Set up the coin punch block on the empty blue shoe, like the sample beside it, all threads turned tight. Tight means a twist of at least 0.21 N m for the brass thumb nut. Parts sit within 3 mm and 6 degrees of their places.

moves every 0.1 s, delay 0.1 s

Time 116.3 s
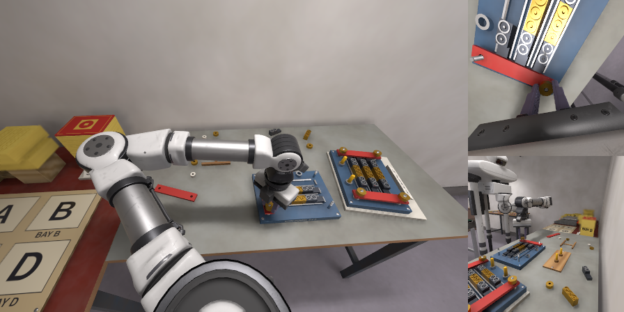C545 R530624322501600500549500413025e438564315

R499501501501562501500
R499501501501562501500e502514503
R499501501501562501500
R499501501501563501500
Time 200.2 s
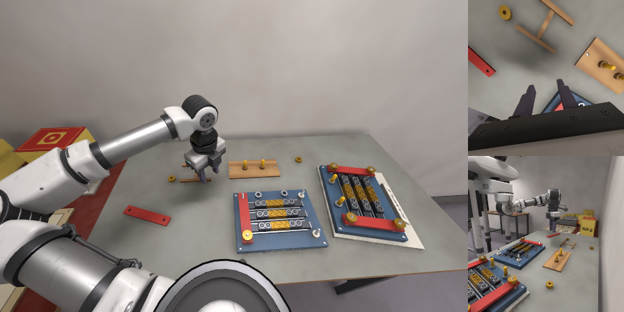C545 R479610342500600502565499576043e415560277

R440502524500490500500e495509487
R442507523499490500500
R448520519499491500500
R458532516500492501500
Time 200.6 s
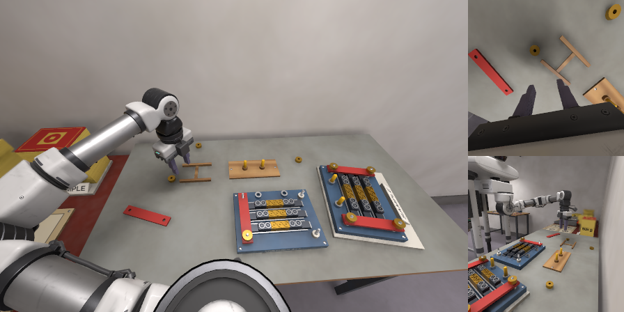C545 R455611352500600501553499585043e412563271

R473535511500495501500
R487529506500496501500
R497517502
hold
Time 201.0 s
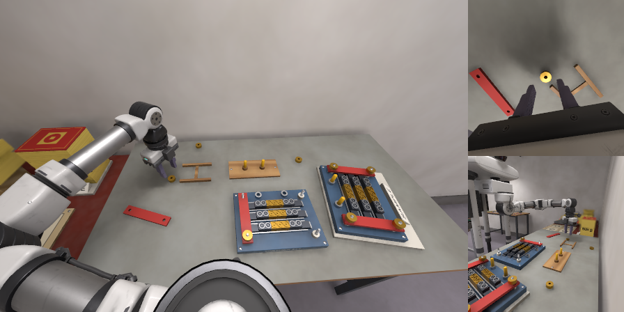C545 R442625356499600500545501589043e411570270

R501501500
hold
R500502500
R500509501
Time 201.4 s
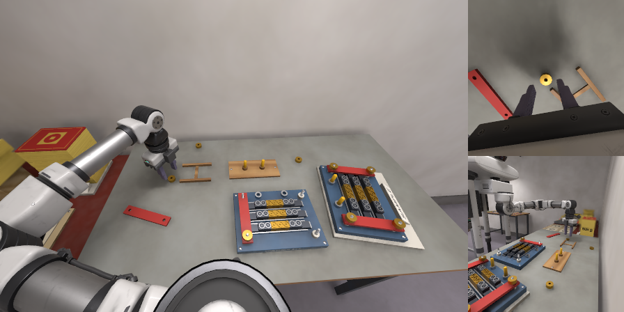C545 R442626356499600500545500589043e411570270

R499518501500501499500
R499524501
R500522501
R501514500
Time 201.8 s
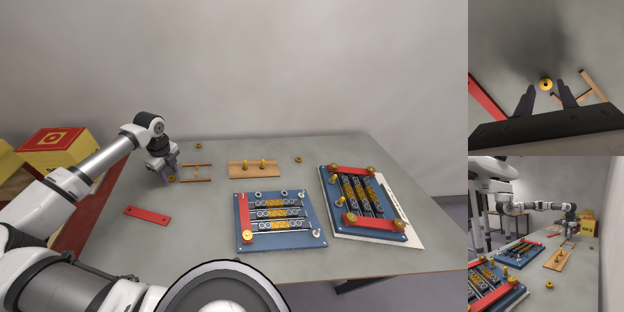C545 R442632357500600500546500589043e411573270

hold
hold
R500500500500500500476
hold
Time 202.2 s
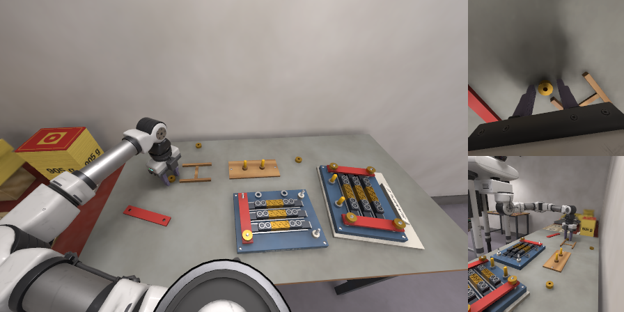C545 R442635357500600500546500589043e411575270

hold
hold
hold
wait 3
R500488500
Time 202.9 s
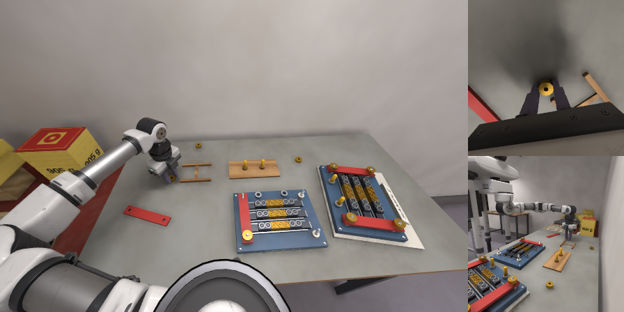C545 R442635357500600500546500589027e411575270

R501475499
R508460497500498500500
R518453493500495500500
R534459487500493500500e502480501
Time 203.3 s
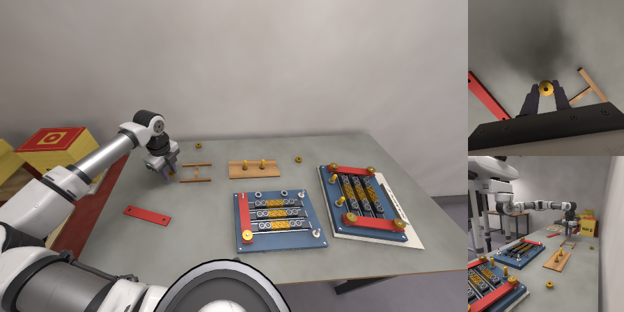C545 R443627356500600500545500589027e411570270

R548473482500491500500e503486505
R557488479499490500500
R561496478499490500500
R562500477500489499500
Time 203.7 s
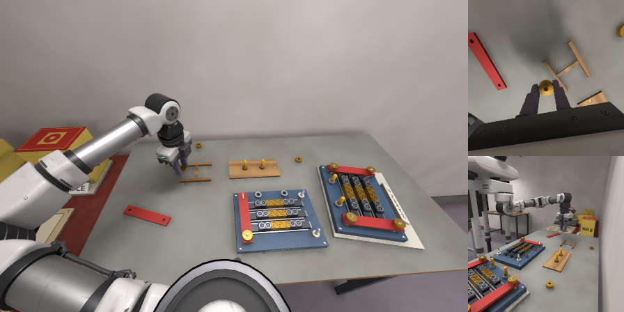C545 R463614349499600500532500595027e413562274

R562501477500489499500
R561501477500489499500
R561501477500490499500e516492533
R560500478500491499500
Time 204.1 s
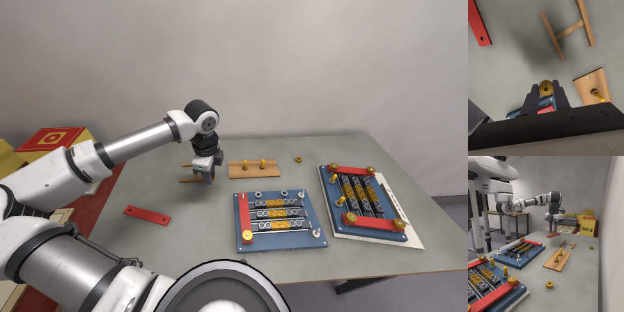C545 R488614339500600501517500598027e418557284

R556502479499492499500
R541509485499494499500
R524515491
R509512497
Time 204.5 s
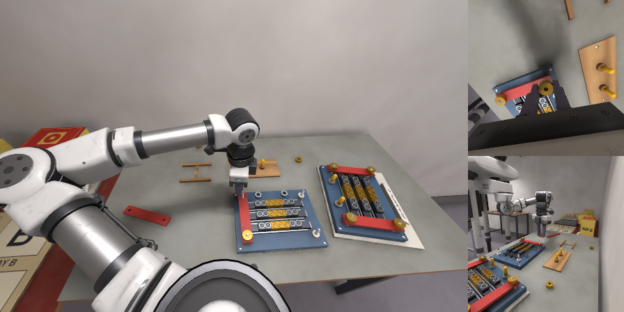C545 R507615332500600500508500600027e424554295

R502505499500499500500
hold
hold
hold
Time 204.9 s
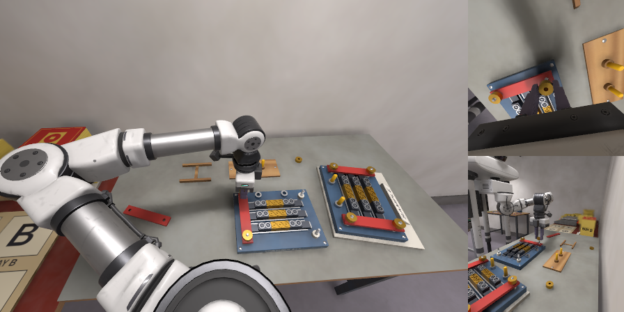C545 R509618332500600500507500600027e425555297

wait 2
R500502501
R499504501
R499506501
R499507500
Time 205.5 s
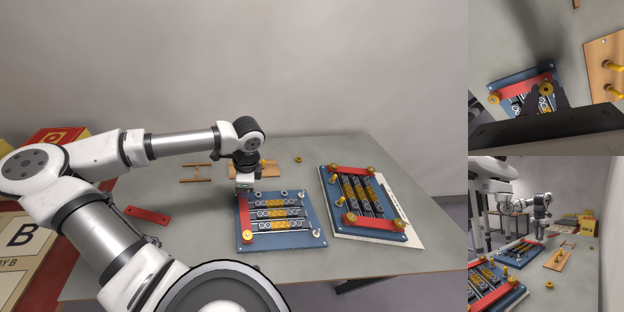C545 R509619332500600500507500600027e425556297

R500509500
R500509500
R500507500
R500505500
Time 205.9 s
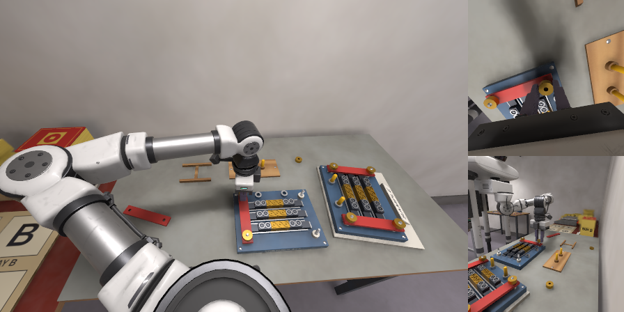C545 R509623332500600500507500600027e425557297

R500503500
hold
hold
R500501500500525500500e498510501
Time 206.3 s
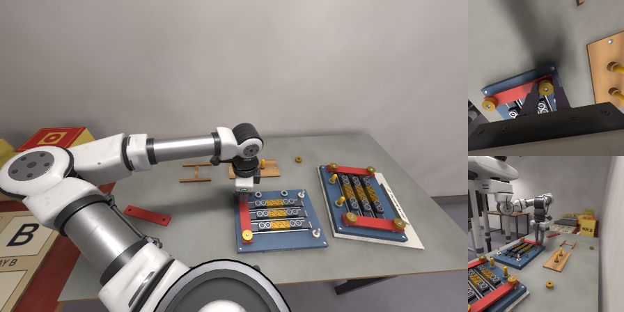C545 R509624332500600500507500600027e425557297

R500501500500549500500
R500501501500561500500
R500501501501562500500
R500501501501563500500
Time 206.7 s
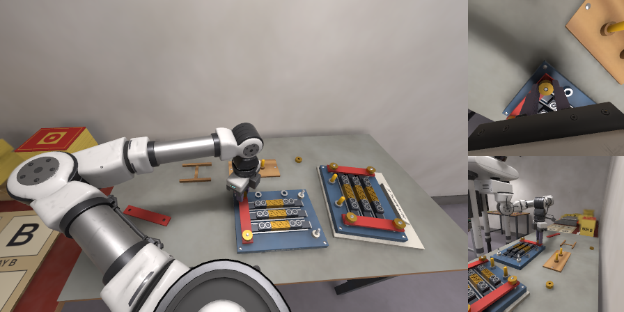C545 R509624332500600500572500569027e424562298

R500501501501563500500
R500501501500563500500e499514502
R500501501500563500500
R500501501501563500500
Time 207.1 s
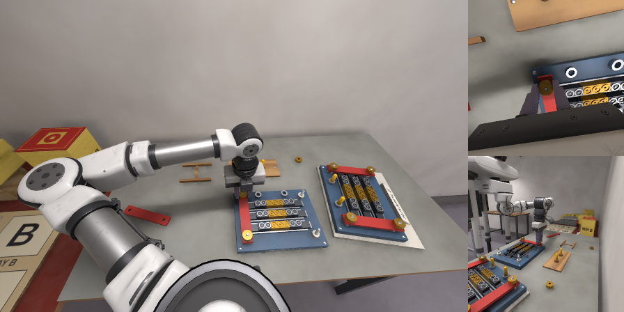C545 R509624332500600499600500500027e424566299

R500501501501563500500
R500501501500563500500
R500501501500563500500e499513501
R500501501501563500500
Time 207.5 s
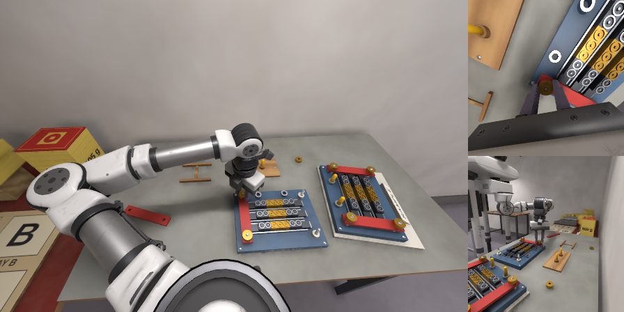C545 R509624332500600500556500417027e424571299

R500501501501563500500
R500501501500563500500
R500501501501563500500
R500501501501563500500
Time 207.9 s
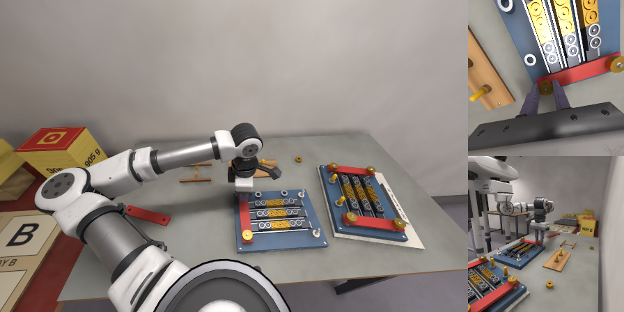C545 R509624332500600500472500404027e424574300

R500501501501563500500e501512501
R500501501501563500500
R500501501501563500500
R500501501501563500500
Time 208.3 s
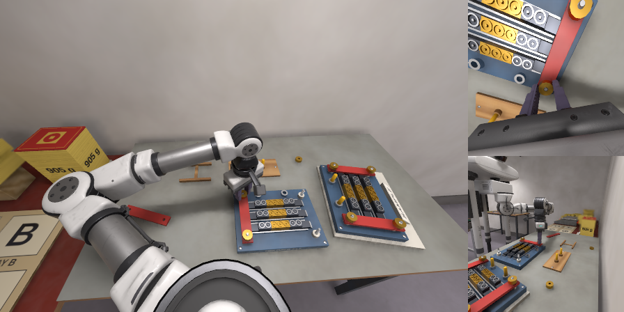C545 R509623332501600500409500459027e424577300

R500501501501563500500e499489499
R500501501501562500500
R500501501501562500500
R500501501501563500500
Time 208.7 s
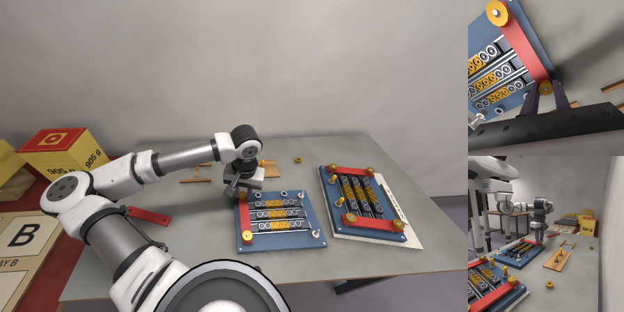C545 R509625332501600500410501543027e424577300

R500501501501559501510
R500501501501539501507
hold
R500501501500503500500
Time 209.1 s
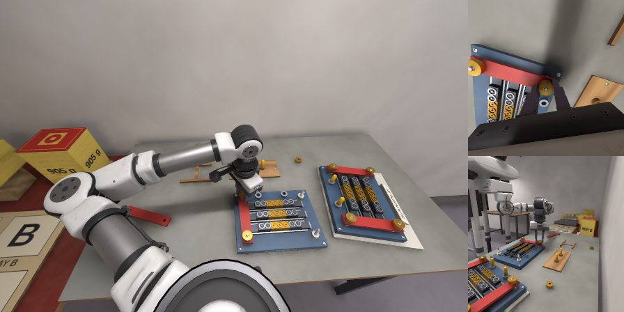C545 R509625332500600500446500584027e424578300

hold
hold
R500500500500496500500
R500500500500476500500
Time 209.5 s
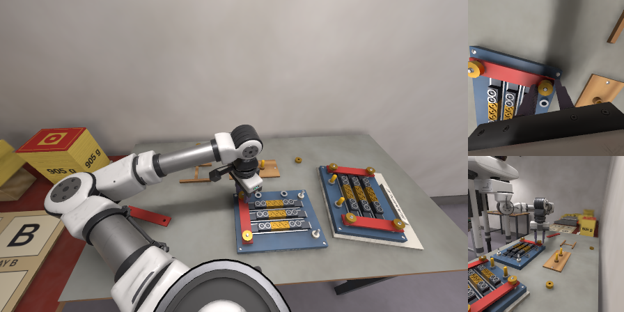C545 R509625332500600500446500584034e424578300

R500500500500453500500
R500500499500440500500
R500500500500437500500
R500500500500437499500
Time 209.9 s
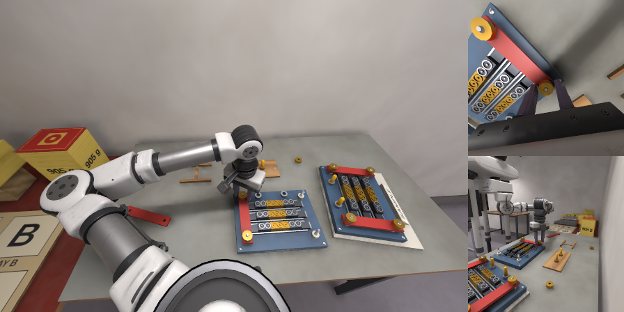C545 R509625332500600500403500525034e424575300

R500500500500437499500e499496498
R500500500500437500500
R500499500499437500500
R500499500499437499500
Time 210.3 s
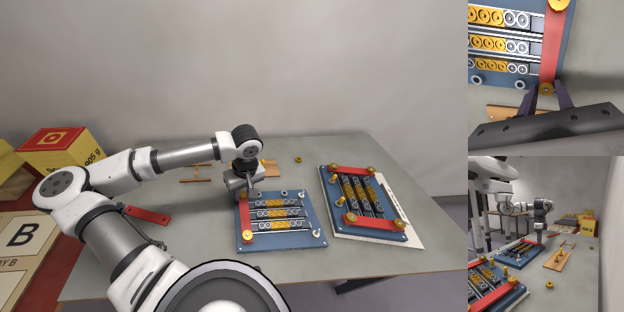C545 R509624332500600500413500450034e424572299

R500500500500437499500
R500501500500437500500
R500500500499437500500e500491499
R500500500499437500500
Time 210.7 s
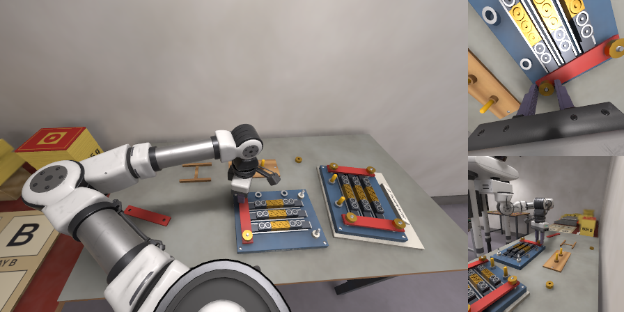C545 R509624332500600500494500400034e424567299

R500500500500437500500
R500500500500437500500
R500500500500437500500e500491498
R500500500500437500500
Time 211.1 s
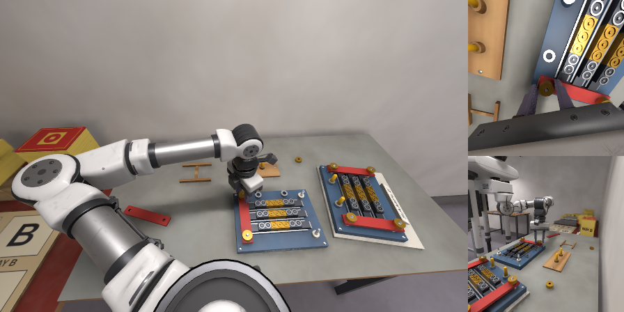C545 R509624332500600500565500424034e424563298

R500500500500437500500
R500500499500437500500
R500500499500437500500
R500500500500437500500e501488498
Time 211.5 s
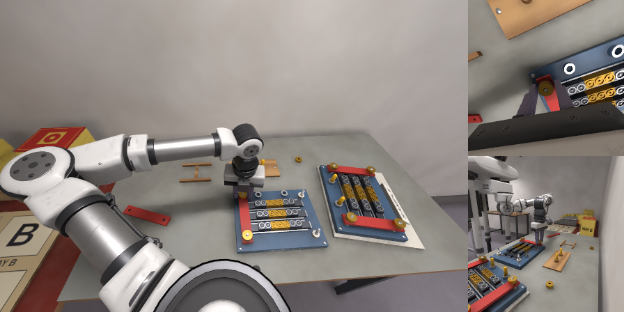C545 R509624332500600500600500502034e425558297

R500500500500437499500
R500500500500437499500
R500500500499438500500
R501500500499438500500
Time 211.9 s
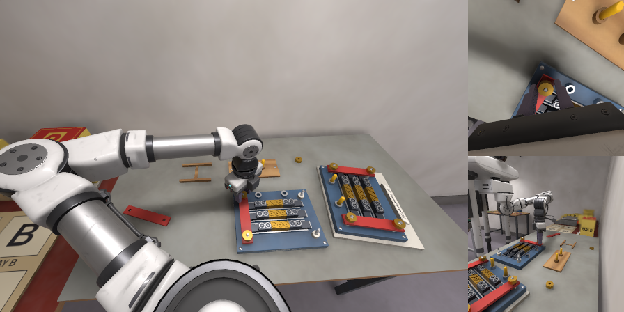C545 R509624332501600500553500585034e426551296

R501500500500441500485e505487499
R500500500500461500500
hold
R499500500500497500500
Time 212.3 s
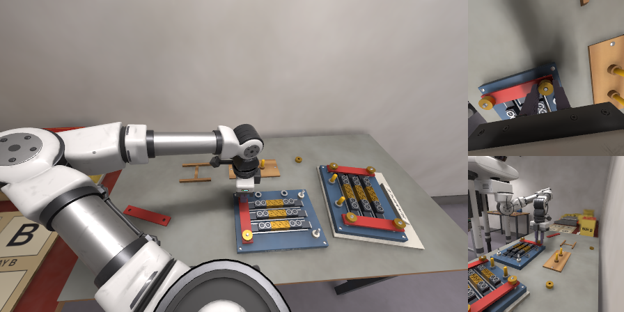C545 R509624332501600500500500600027e427547296

hold
hold
R499500500500525500490
R499500500500549500500
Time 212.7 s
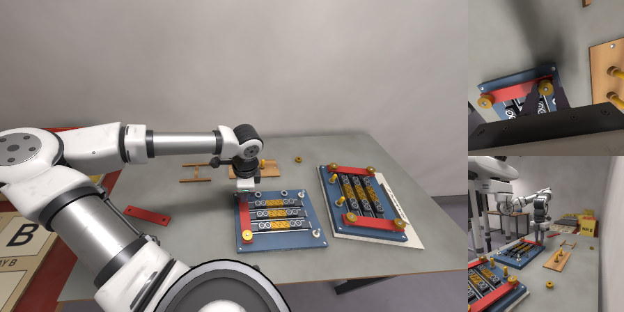C545 R509624332501600500501500600026e427547296

R499500500500562500500
R499500500501563500500
R499500500501563500500
R499500501501563500500
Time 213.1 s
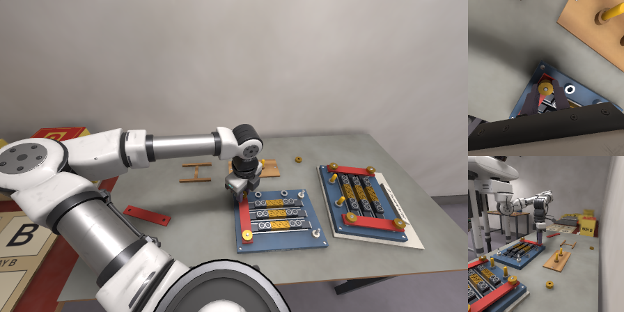C545 R509624332501600500575500566026e425552296

R499500501501563500500
R499500501501563500500e497517502
R499500502501563500500
R499500502501563500500
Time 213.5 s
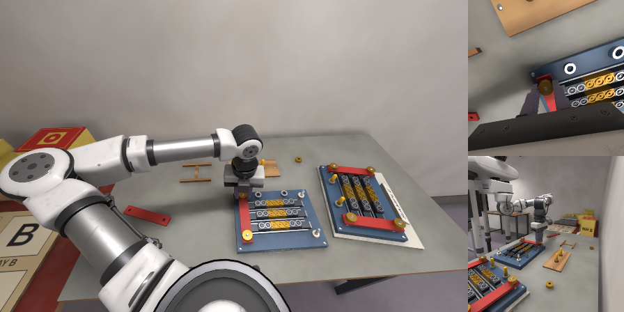C545 R509625331500600499599499484026e424558297

R499500502501563500500
R499500502501563500500
R499500502501563500500
R500500502501562500500e499515502
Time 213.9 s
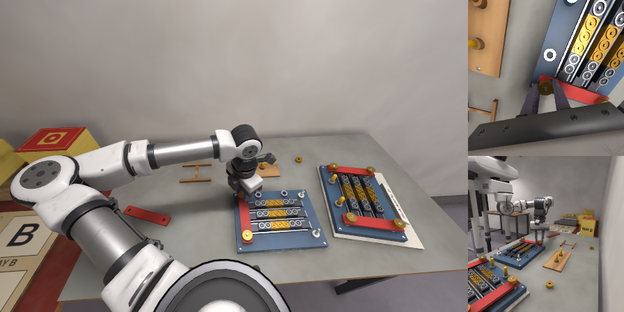C545 R509625332500600499540499409026e424564298

R500500502501562500500
R500500502501563500500
R500500502501563500500
R500500502501563500500
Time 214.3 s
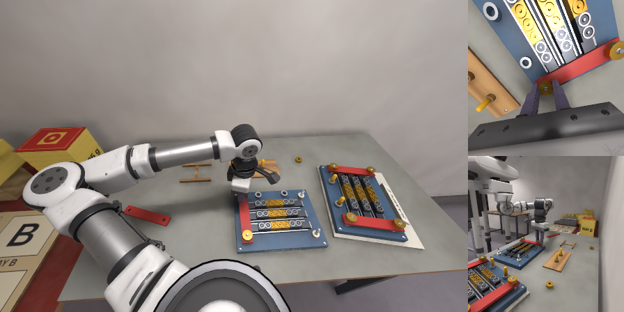C545 R509625332500600499456500410026e424569299

R501500502501563500500
R501500501501563500500
R501500501501562500500
R500500501501562500500
